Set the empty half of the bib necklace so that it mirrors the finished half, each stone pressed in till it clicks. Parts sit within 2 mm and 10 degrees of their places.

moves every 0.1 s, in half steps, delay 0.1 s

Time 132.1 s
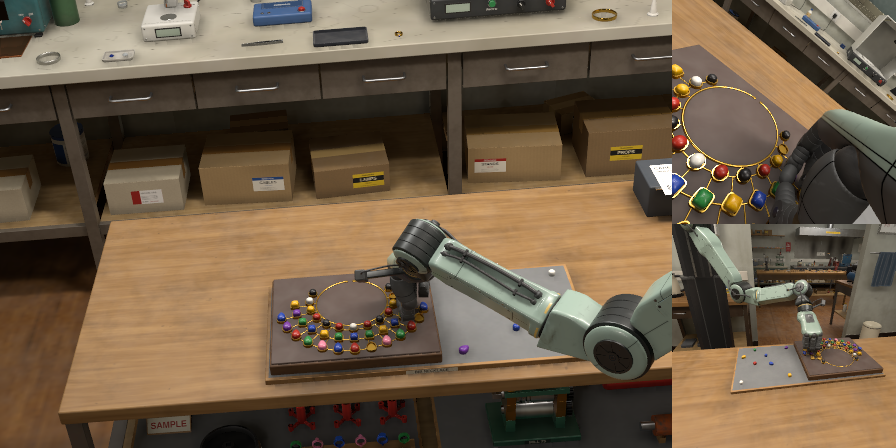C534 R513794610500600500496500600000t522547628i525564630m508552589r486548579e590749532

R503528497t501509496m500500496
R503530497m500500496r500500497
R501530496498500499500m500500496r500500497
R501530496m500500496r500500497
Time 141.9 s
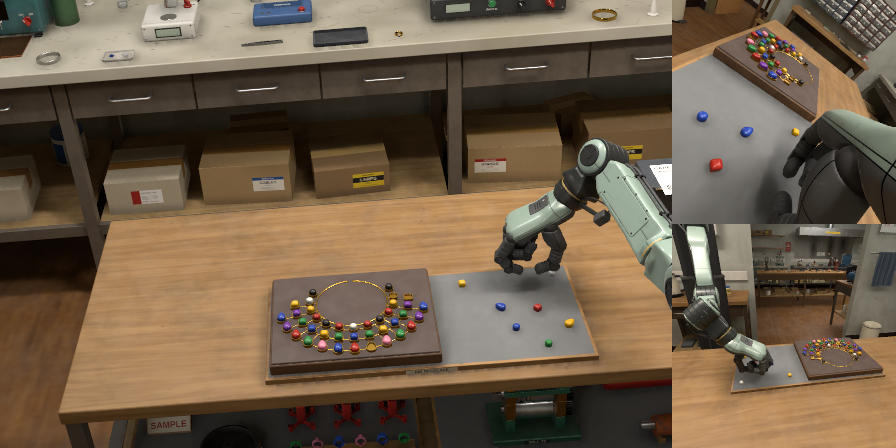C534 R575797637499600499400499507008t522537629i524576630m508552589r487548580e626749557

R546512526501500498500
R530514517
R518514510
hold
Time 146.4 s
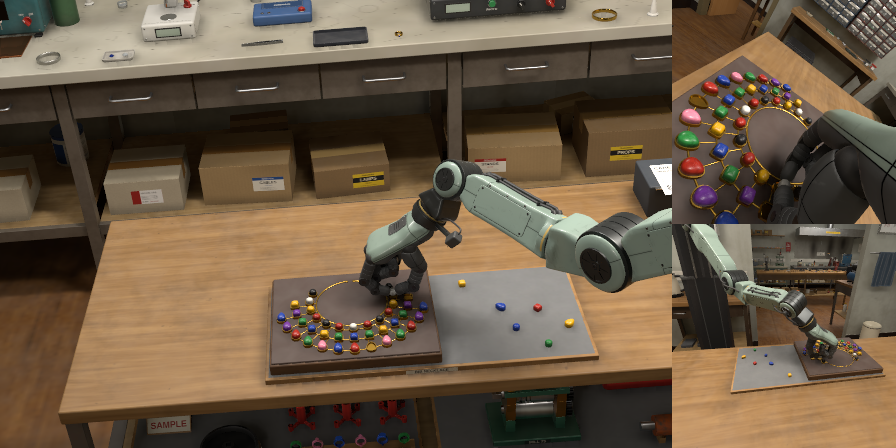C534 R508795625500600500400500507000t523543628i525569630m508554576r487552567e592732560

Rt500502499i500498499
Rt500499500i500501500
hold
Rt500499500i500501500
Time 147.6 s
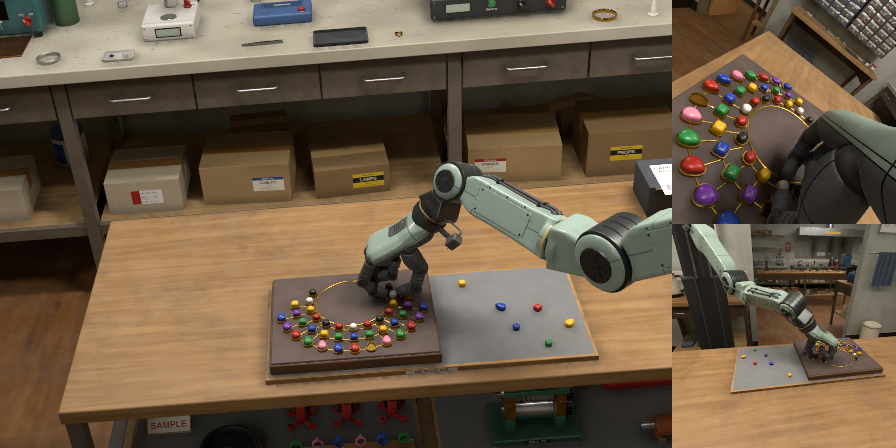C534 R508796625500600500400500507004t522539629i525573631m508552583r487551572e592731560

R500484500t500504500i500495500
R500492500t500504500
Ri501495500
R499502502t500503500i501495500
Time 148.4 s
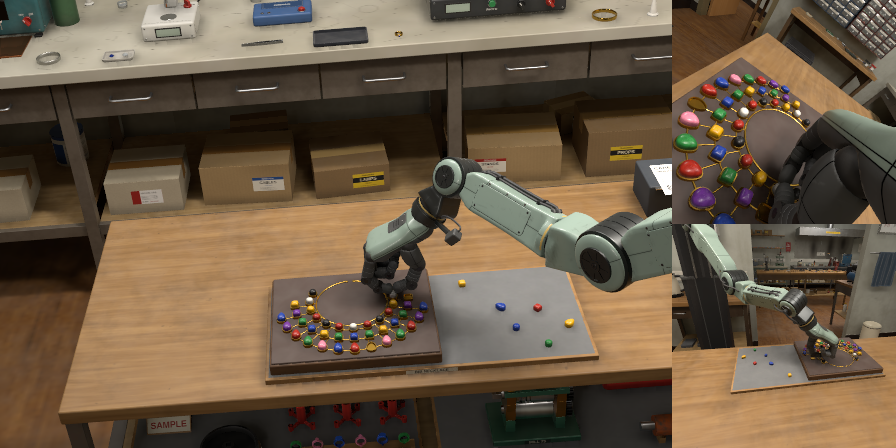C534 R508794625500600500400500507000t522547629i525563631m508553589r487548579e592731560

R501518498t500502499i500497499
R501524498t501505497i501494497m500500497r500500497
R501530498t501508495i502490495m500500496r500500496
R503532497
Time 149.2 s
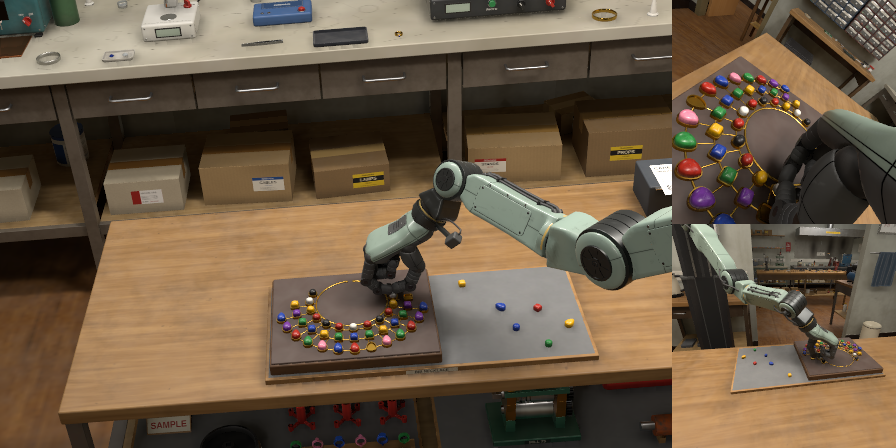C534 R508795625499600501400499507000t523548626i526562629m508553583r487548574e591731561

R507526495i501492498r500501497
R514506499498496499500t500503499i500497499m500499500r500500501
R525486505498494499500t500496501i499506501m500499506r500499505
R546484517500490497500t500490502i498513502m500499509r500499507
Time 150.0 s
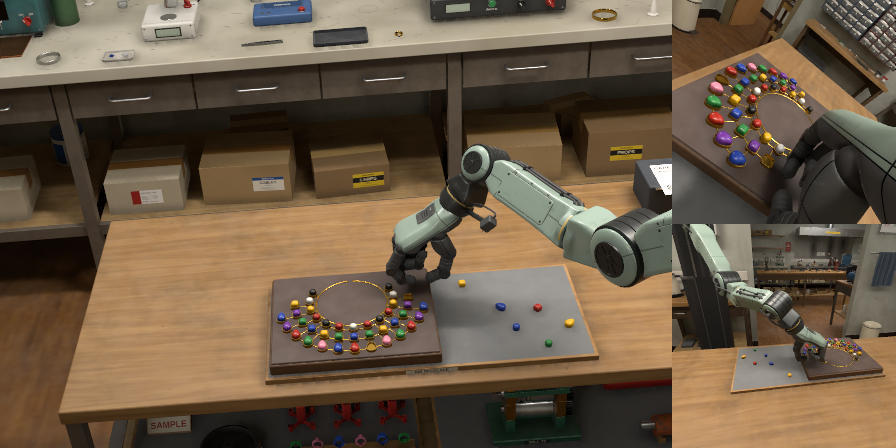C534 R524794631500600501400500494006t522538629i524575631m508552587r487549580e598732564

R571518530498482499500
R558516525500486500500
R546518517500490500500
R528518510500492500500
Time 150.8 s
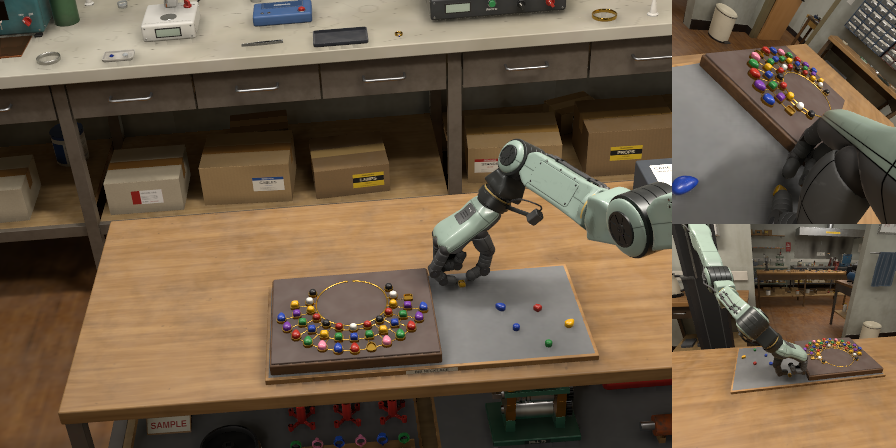C534 R541800638499600500402499479007t522538629i524575631m508553589r487549580e606727573

hold
R500506500
R500512500t500503500i500498499
R500510500t500506500i500494500
R499506502i500495500
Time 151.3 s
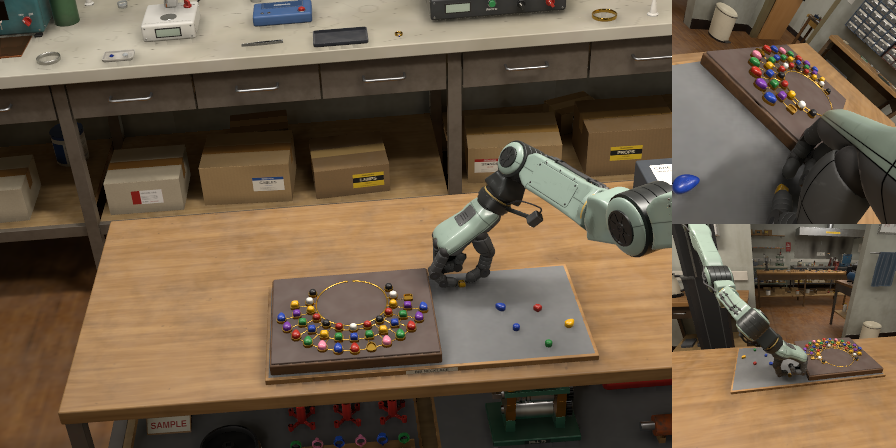C534 R541802638500600500402500479007t522538629i524575631m508553589r487549580e606726573

Ri500495500
R500502500t500502500i501495500
Rt500499499i500498499
Rt501502497i501495497m500500498r500500497
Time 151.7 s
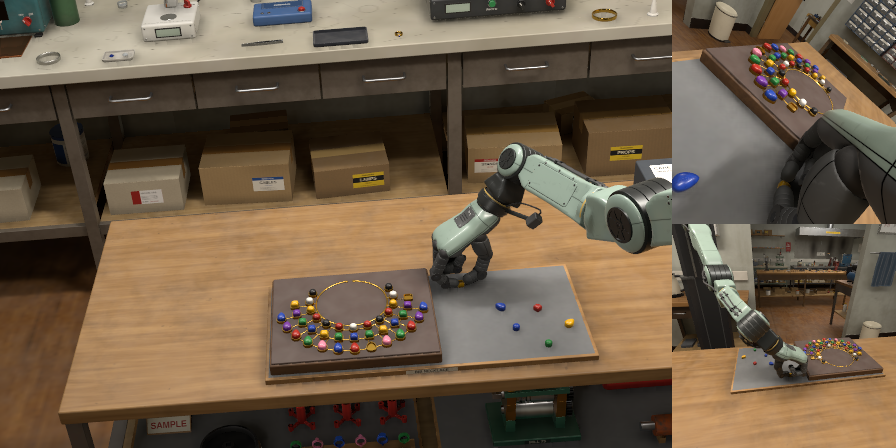C534 R541803638499600500402500479000t522543629i524570631m508553589r487549580e605725574

Rt501507496i501493495m500500496r500500496
R500498500t501508496i502493496
R497488497t501510496i502492496m500500496r500500496
R492478494m500500496
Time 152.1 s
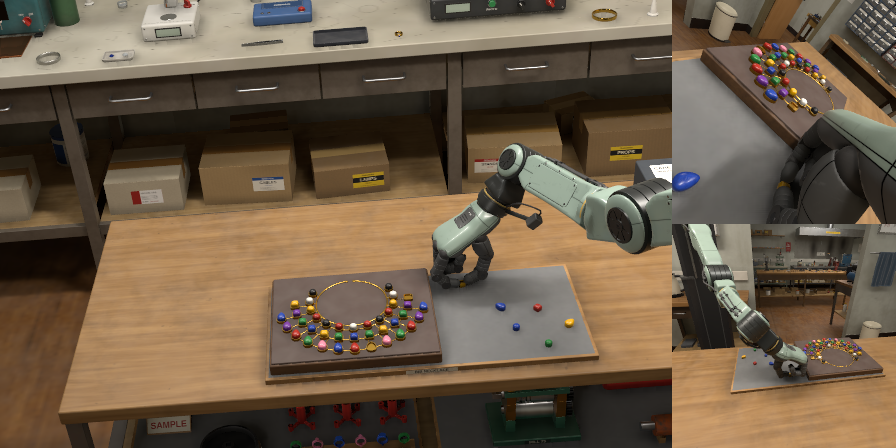C534 R541803638500600500402500479000t523542628i524568630m508553586r487549576e605725574

R476474485500504500500i501491496m500500496r500500497
R458472475498508499500m500500496r500501497
R441472464498510499500
R431472461500512500500m500500496r500501497
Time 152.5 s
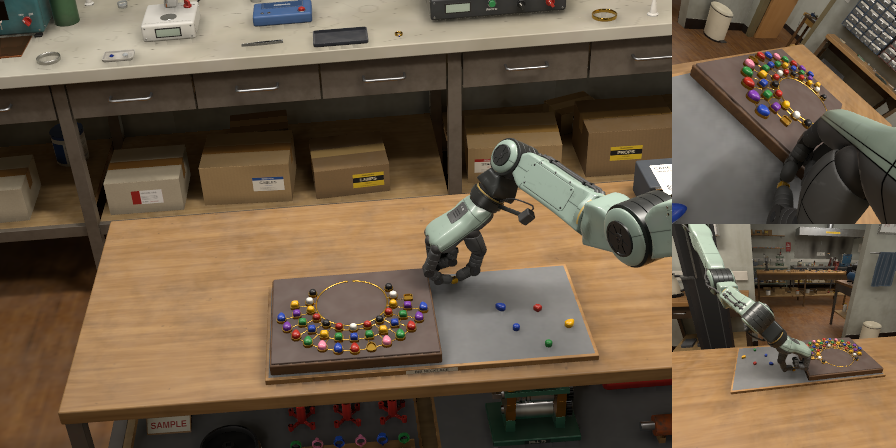C534 R536797635500600500402500482000t523542628i525569631m508553581r487549573e604729570

R432480459500512500500
R437482463500512500500m500501497r500501497
R449490468500510500500
R459496474502508501500
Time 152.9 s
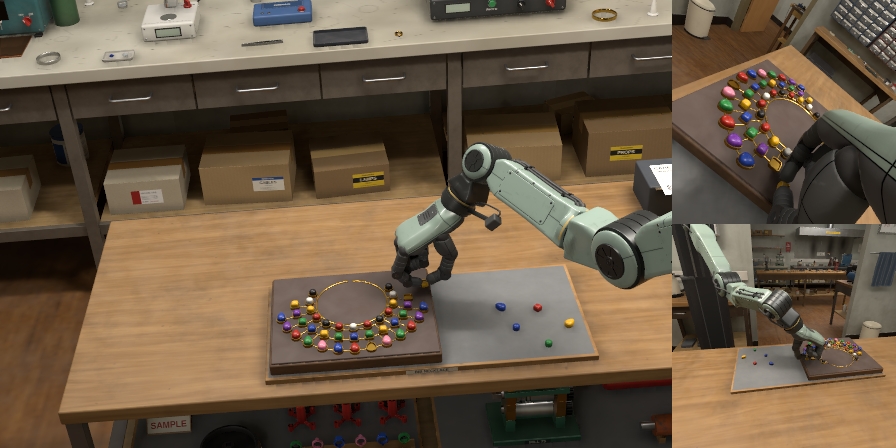C534 R521792626500600500400500491000t523542628i525569631m508553577r487550570e598733563

R474506484r500501499
R488512493
R496510499
hold
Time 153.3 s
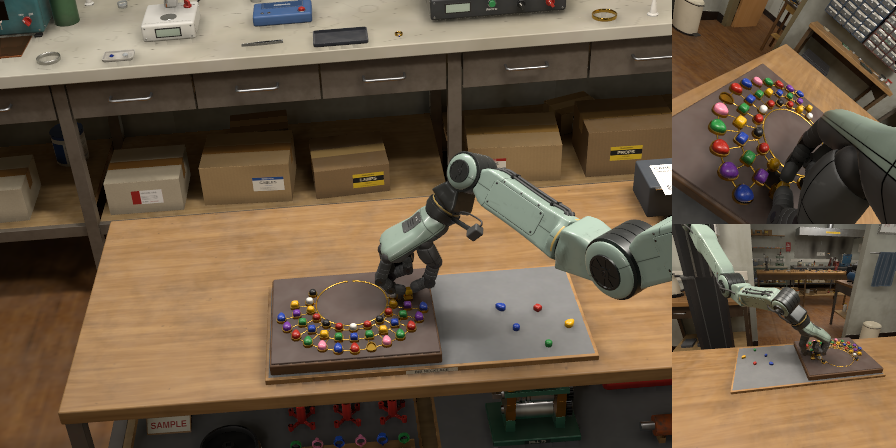C534 R515793622500600500400500495000t523542628i525569631m508554576r487551568e596735560

hold
hold
R501500498500516500500
R502502501500528500500
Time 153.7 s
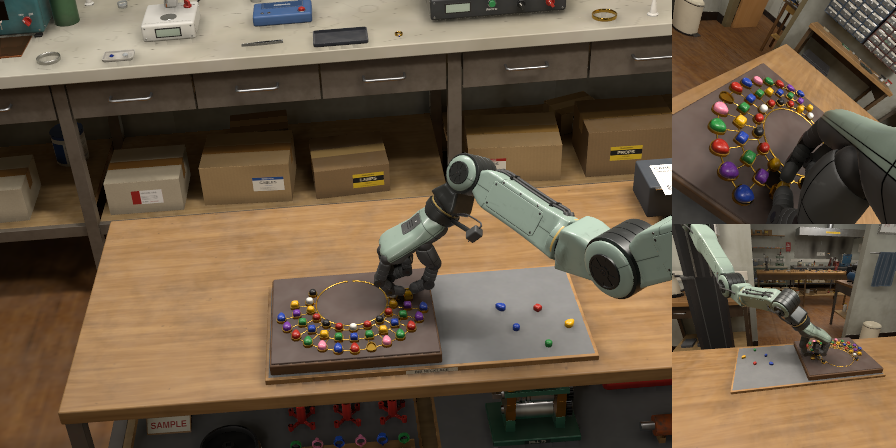C534 R515793623500600500400500496000t523542628i525569631m508554576r487552568e596734560

R503506500500518500500
R502506501500506500500t501507497i501493496
Rt500502499i500498499
R500502500t500499500i500501500
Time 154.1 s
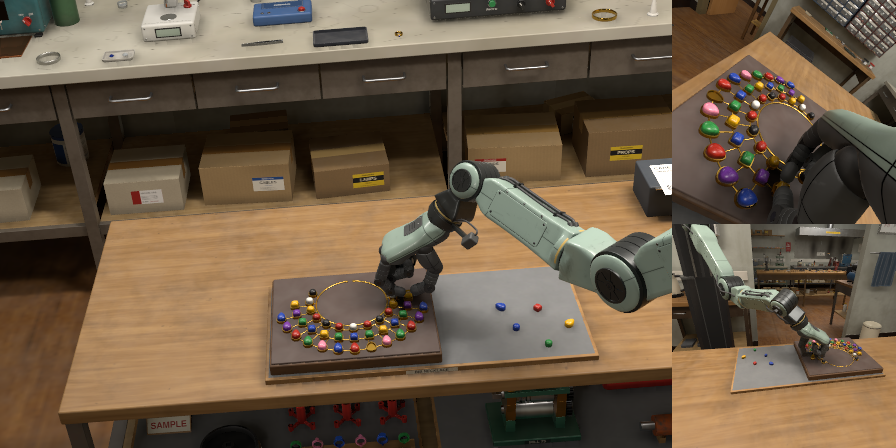C534 R515795623500600500400500508000t523542629i524569631m508554576r487552568e597738556

hold
Rt500499500i500502500
Rt500497500i500504500m500499503r500499503
Rt500498500m500499507r500499506
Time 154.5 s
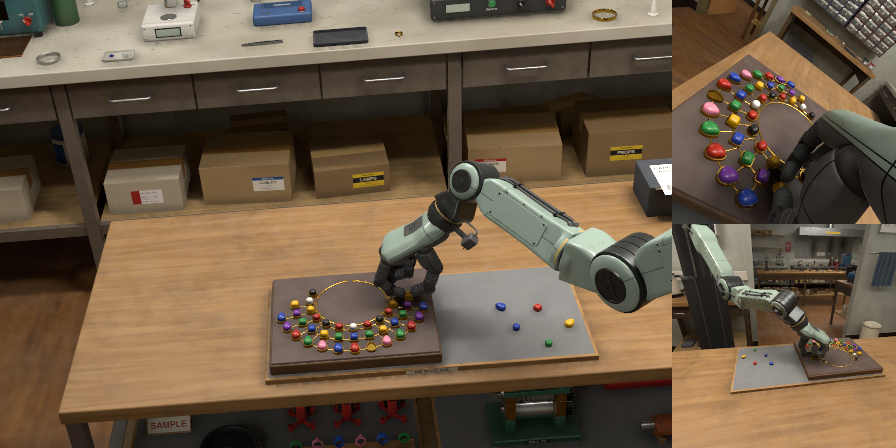C534 R515795623500600500400500508002t522541628i524570631m508554576r487552568e597739556

Rt500499500m500500507r500499506
Rm500500507r500499507
R500494500m500500506r500498505
R500490500t500503500i500498499m500499506r500498505
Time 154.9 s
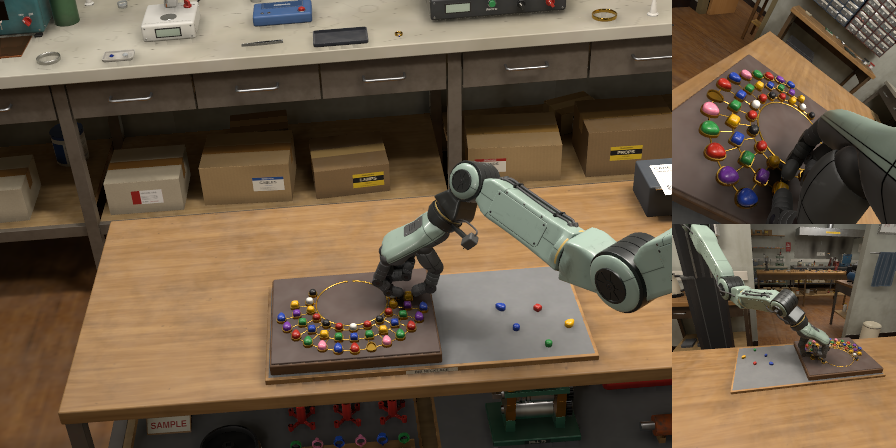C534 R515795623500600500400500508004t522540628i524573631m508553585r487550576e597739556

R499490502t500505500i500494499r500499503
R499494504i500495500
Rt500504500i500495500
R500502503t500503500i501495500
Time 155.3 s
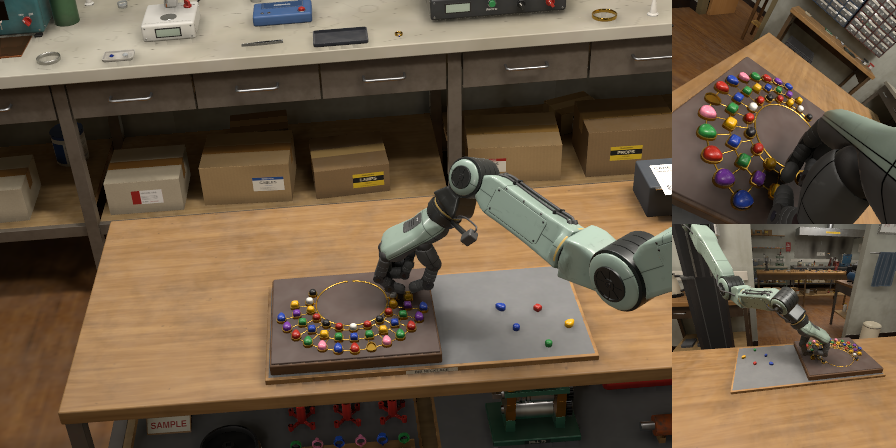C534 R515793623500600500400500508000t522544628i524568631m508552590r487548579e597738557

R502504501t500503500i501495500
R500506500t500503500
R501510498t500504500i500498500
R501514498t500500499
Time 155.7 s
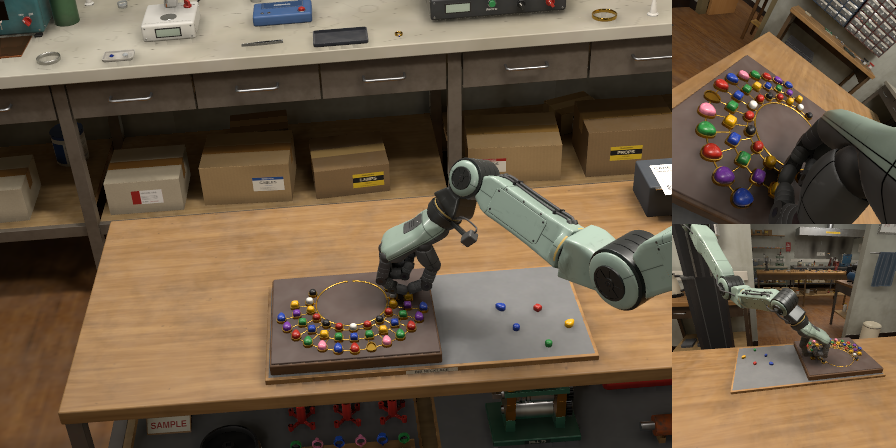C534 R515794623500600500400500508000t522547629i525563631m508552590r487548579e597738557

R501518498t500503498i500496498m500500498r500500499
R503524497t501507496i501492496m500499496r500500496
R503528497t502509496i502491496
R503532497t501508497m500500496r500500496
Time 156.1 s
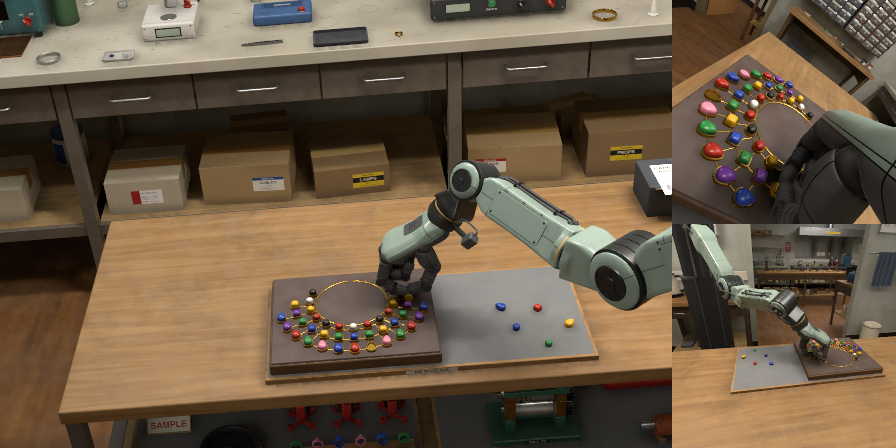C534 R515795623499600501400499508000t522548627i525562629m508552587r487548577e597738557

Rm500500496r500500497
Rm500500496r500500497
Rm500500496r500500497
Rm500500496r500501497
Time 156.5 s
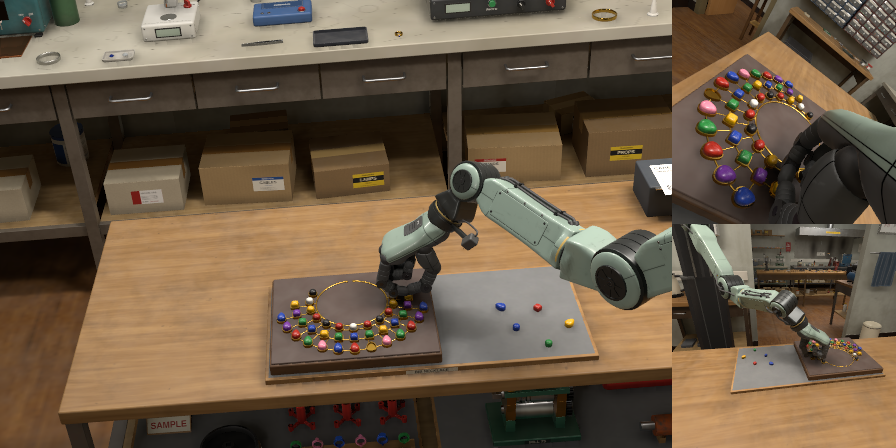C534 R515795623499600501400499508000t523548627i527562628m508552582r487548573e597738557

R505526497r500501497
R514506496498494499500t500503499i499497499m500500501r500500501
R526488493498490499500t499495501i498506501m500500507r500499506
R546484494498482499500t500489502i498513502m499501509r500499507
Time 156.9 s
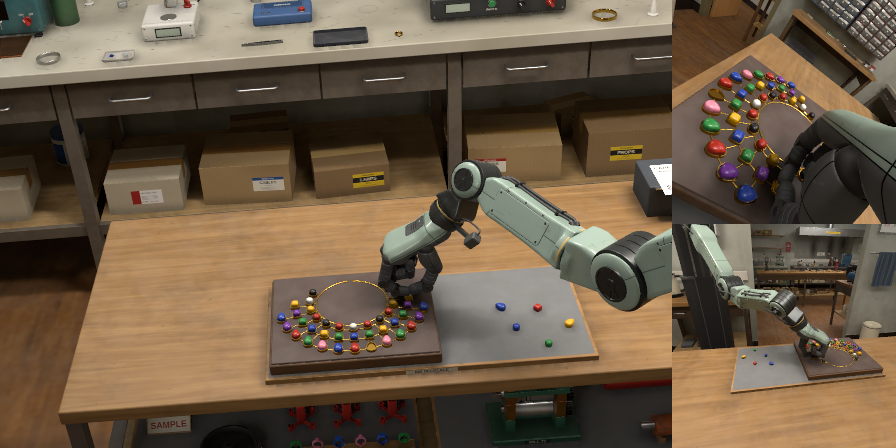C534 R516794623500600500400500505000t522548627i526562629m508552580r487549571e597738557

R562488494500474500500t500489501i498514501m500500504r500500507
R575502492500468500500m500500503
R580510491498464499500t500497500m500500503
R582512493498462499500
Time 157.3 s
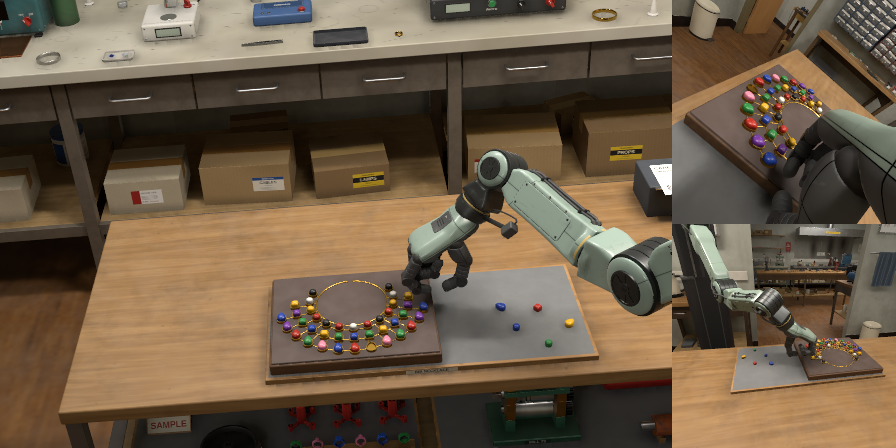C534 R531793621499600501401500485008t522537628i524576630m508552587r487548579e604741557

R582514493498464499500
R579514493498466499500
R572512492498468499500
R559514495498474499500
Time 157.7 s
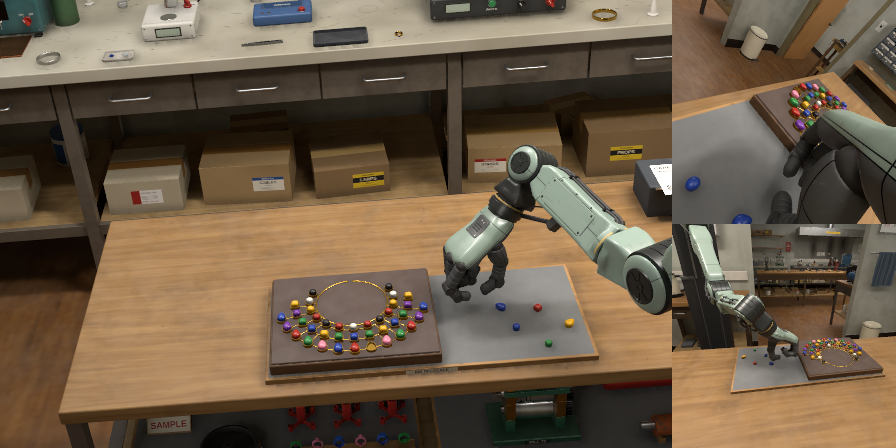C534 R548796620499600500408500460009t522536628i524577630m508552590r487549580e610743559

R545516496498480499500
R531518497498486499500
R518518497498492499500
R508510499501496498500
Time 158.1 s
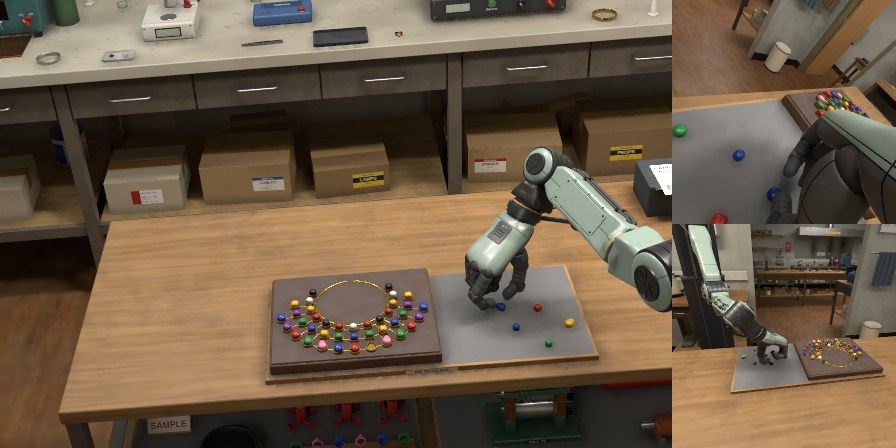C534 R557800619499600500415499448009t522536628i524577630m508552590r487549580e614743560

hold
hold
R500506500
R500512500t500501500i500499500
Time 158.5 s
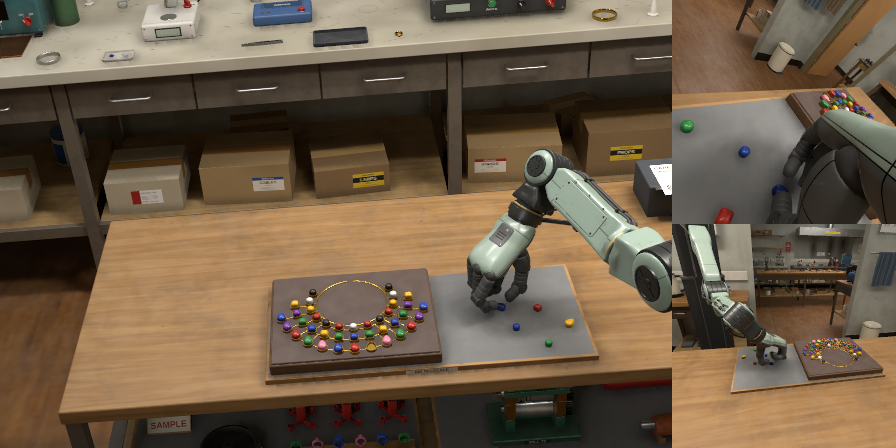C534 R557801619500600500415500447009t522536628i524577630m508552590r487549580e614743560

R500510500t500505500i500496500
R499506502
Rt500503500i500495500
R500502500i501495500
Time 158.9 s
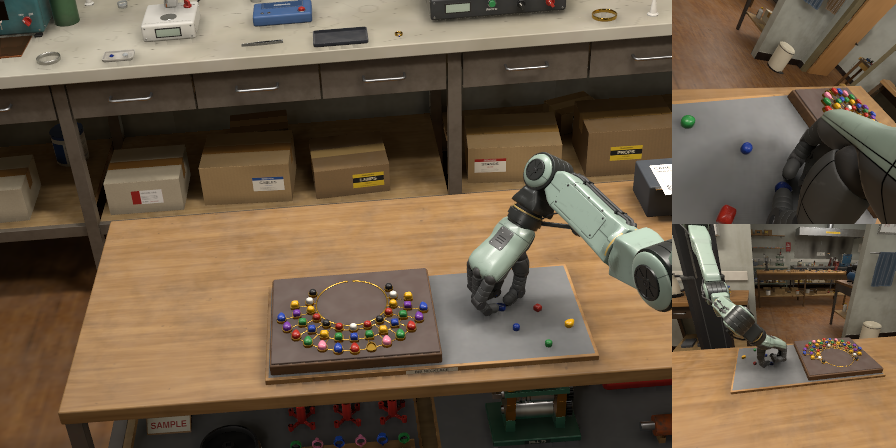C534 R557803619500600500415500447003t522541628i524574630m508552590r487549580e614743560

hold
Rt500502500i501495500
Rt500503500i500495500
R498498499t500499500i500499500
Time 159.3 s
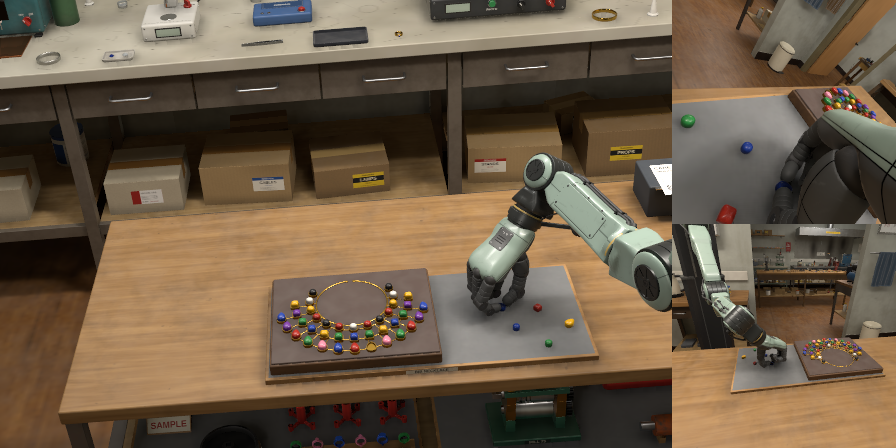C534 R557803619500600500415500447001t522541629i525569631m508552590r487549580e614743560

R493492496500504500500t500503498i500497498m500500498r500500499
R484482492500508500500t501507496i502494495m500499496r500500496
R466478482500514500500t501509495i501492495
R446478471500522500500t501509496m500500496r500500496
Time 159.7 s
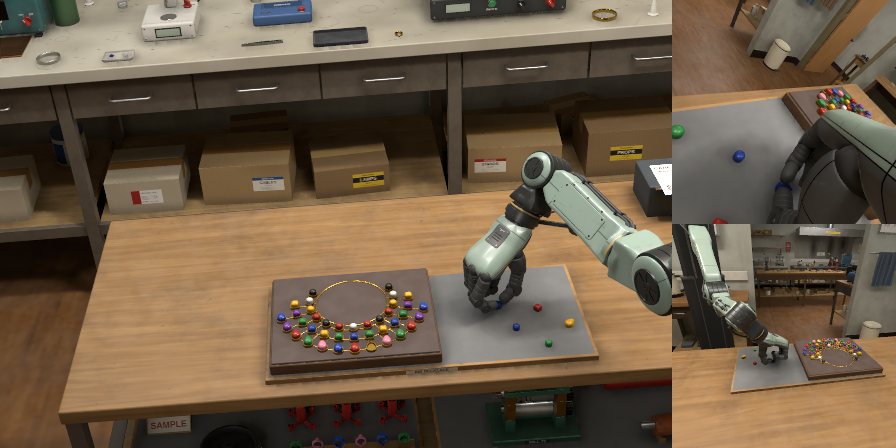C534 R554800618500600501413500451000t523541629i525569630m508552587r487549577e614744559

R429480464500530500500t501510496i502491496m500500496r500500497
R418482461499536502500i502491496m500500496r500500497
R415482458499536502500m500500496r500500497
R415484458500536500500m500500496r500501497
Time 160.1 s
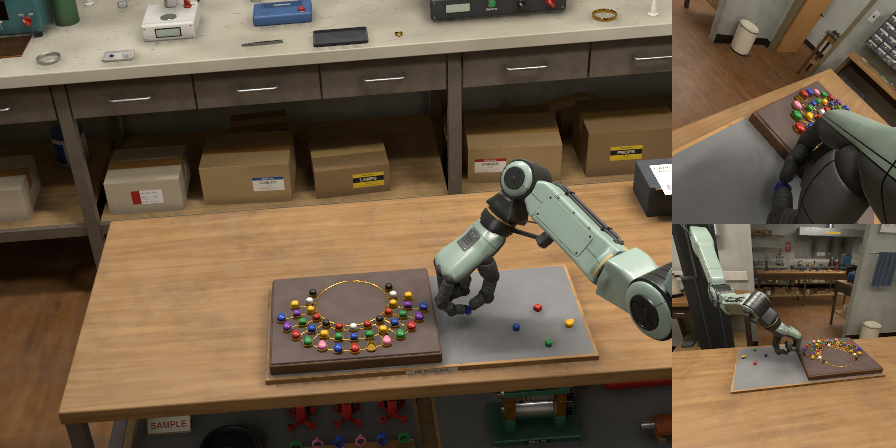C534 R538796610500600500404500473000t523541629i525569631m508551582r487549573e610749551

R415484458502538501500
R417486456502538501500m500500497r500501497
R415486458502536501500
R415488458500536503500m500501498r500501497
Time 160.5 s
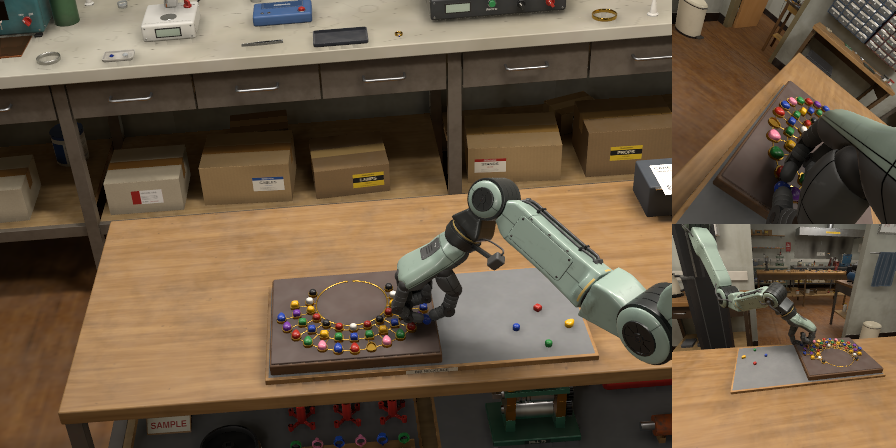C534 R519792600501600500400501501000t523541629i525569631m508552578r487550570e605752542

R423492462499534502500
R430496465500530500500
R441500471502526501500m500502499r499501499
R454506474502520501500
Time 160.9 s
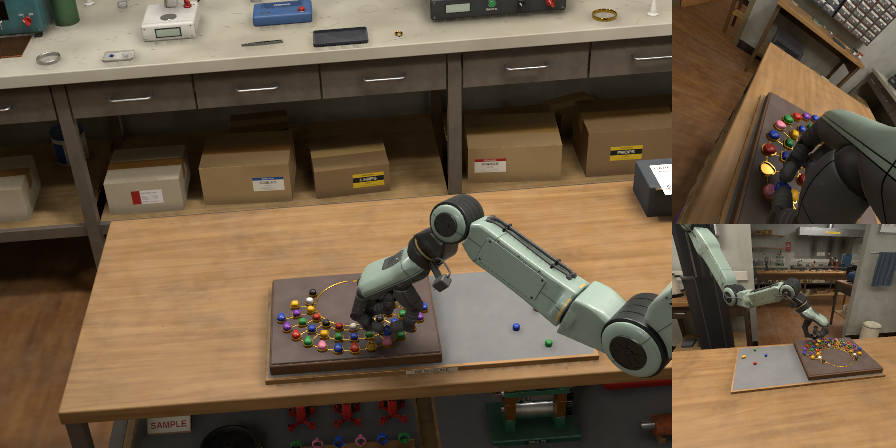C534 R503791592500600500403501525000t523541629i525569631m508553577r487551567e598752536

R472512484502514501500
R485514493
R494512498500502500500
hold
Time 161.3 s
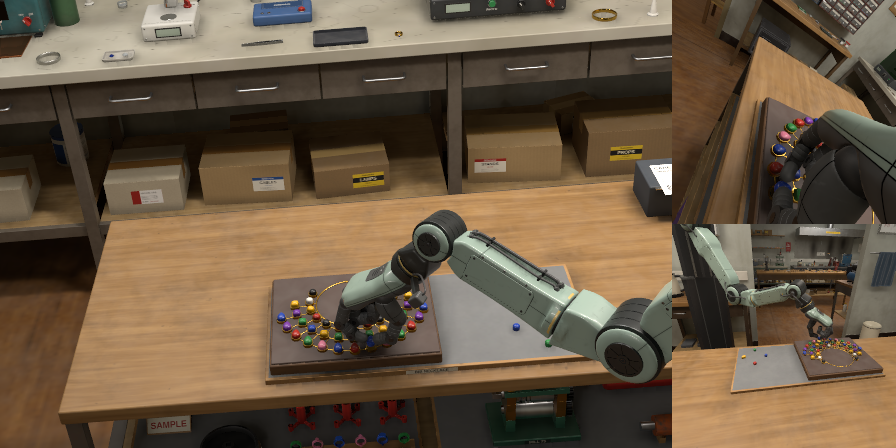C534 R497793589500600500406500534001t523541629i525569631m508554576r486551567e595751533

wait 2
R502500501
R503504503
R503506503
R500508500t500507497i501493496
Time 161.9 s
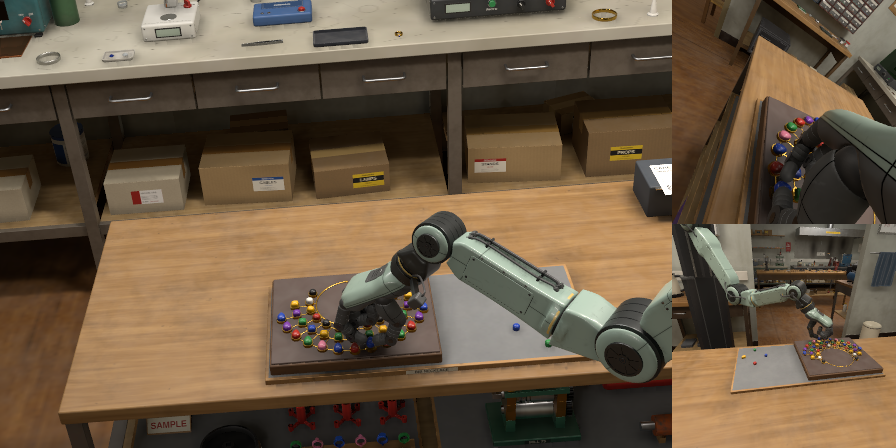C534 R497794589500600500406500534001t523541629i525569631m508554576r486551567e594751533

Rt500502499i500497499
R500502500t500499500i500501500
hold
Rt500499500i500502500
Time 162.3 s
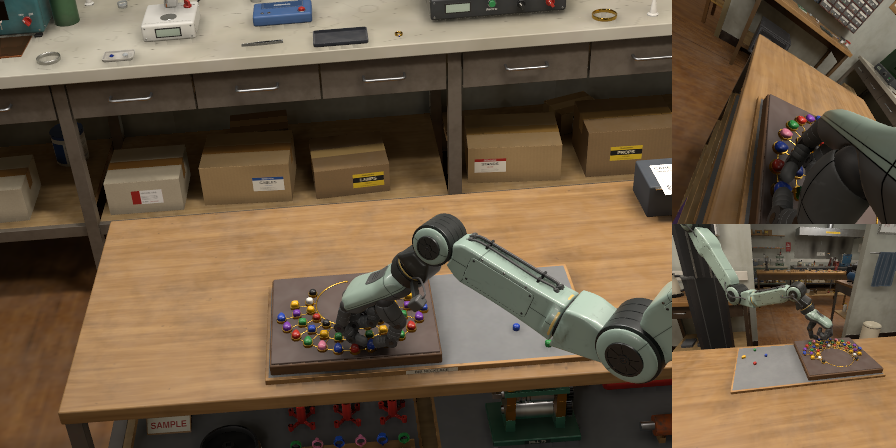C534 R497795589500600500406500534001t523541629i525569631m508554576r486551567e595751533

Rt500498500i500504500m500499503r500499503
Rt500499500m500499504r500498504
Rm500499504
Ri499501500
